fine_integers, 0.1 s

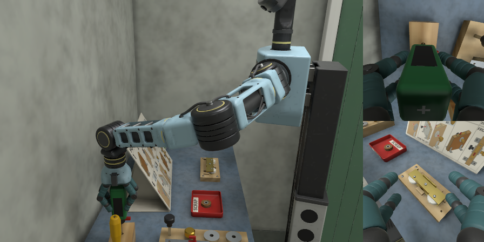R 274 -231 156, 40 77 -49, 89 -46 0, 70, tips 18 -43 131, 19 43 131, -19 43 131, -19 -43 131. L 455 437 183, 0 -2 -100, -92 -39 1, 35, tips 17 26 130, 19 -26 130, -19 -24 130, -19 23 130. Base. Camera 47 1083 706, 30 -89 -33, -95 -32 1
27418,-23056,15647,-20025,-12124,-11635,7008,1821,-4321,13110,1857,4307,13102,-1857,4280,13108,-1857,-4342,13097,45453,43730,18263,26068,-17172,161,3515,1744,2568,13010,1857,-2568,13006,-1857,-2419,13016,-1857,2339,12964,0,0,0

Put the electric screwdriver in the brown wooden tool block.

27411,-23056,15641,-20010,-12110,-11645,6987,1826,-4259,13086,1857,4288,13144,-1857,4282,13113,-1857,-4337,13099,45393,43664,16786,26081,-17191,191,2010,1721,201,12168,2557,1244,11012,-1157,1028,11316,-1157,-1147,11162,11,-18,-4
